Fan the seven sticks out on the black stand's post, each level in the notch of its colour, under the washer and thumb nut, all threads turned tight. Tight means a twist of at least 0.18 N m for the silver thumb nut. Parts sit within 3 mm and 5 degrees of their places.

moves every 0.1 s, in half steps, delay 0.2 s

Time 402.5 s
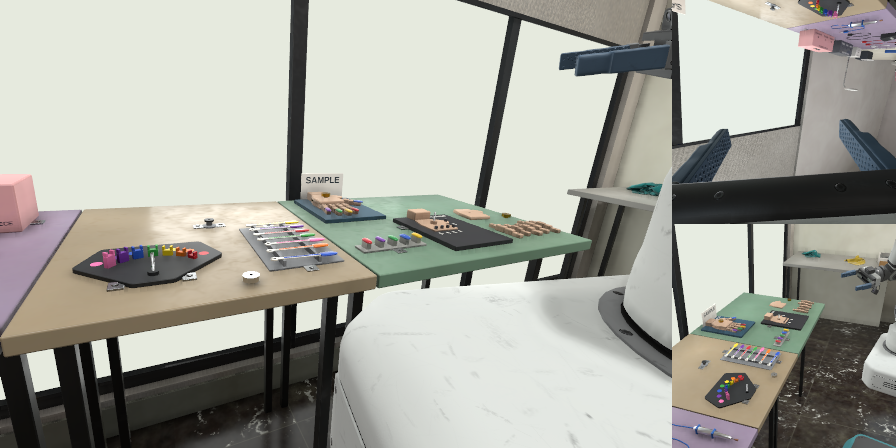C516 R569479367409512539463519409110e587392312

hold
R500504500
R500516500e500516500
R500532500e498534500
R500544500e502544500
R500552500e509546508
R500548500e507544506
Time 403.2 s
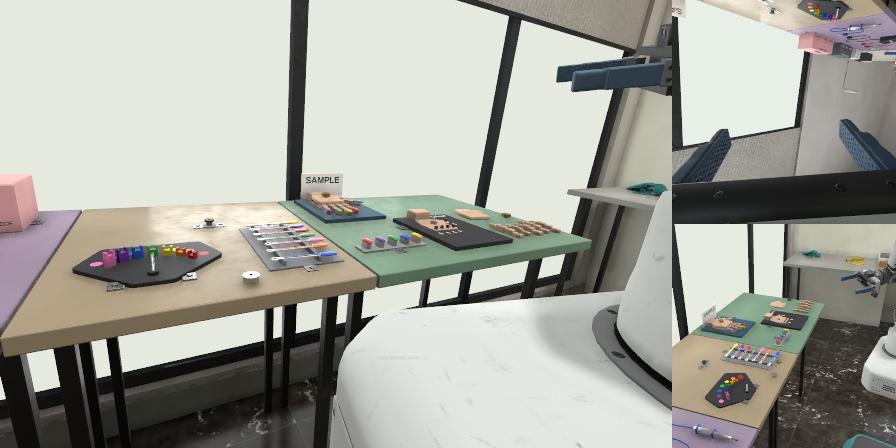C516 R569484367409512539463519409110e587396312

R500540500e500540500
R500538500e498540498
R500538500e498540498
R500538500e498540498
R500536500e496540497
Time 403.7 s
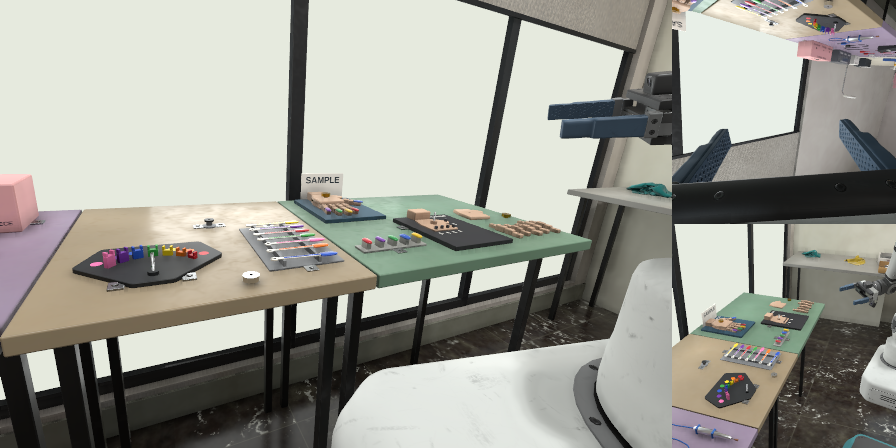C516 R569497367409512539463519409110e588408313

R500530500e491538492
R500516500e491522492
hold
hold
hold
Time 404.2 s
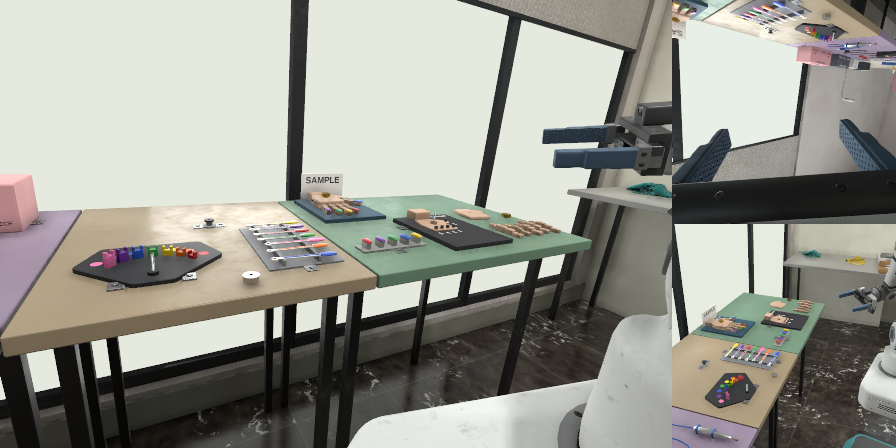C516 R569504367409512539463519409110e587417312

hold
R483508511501500494497
R464514527501500484490
R440522544502500472500
R421530555502502462481
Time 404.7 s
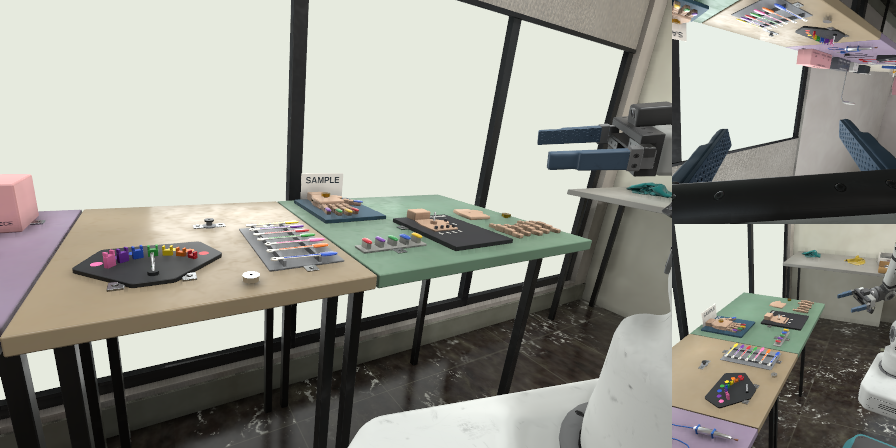C516 R567505369409515539464521409110e586417312

R409534565502500453500
R406536568503500447489
R406534570504498444500
R404534568502496441488
R404534568498494440500
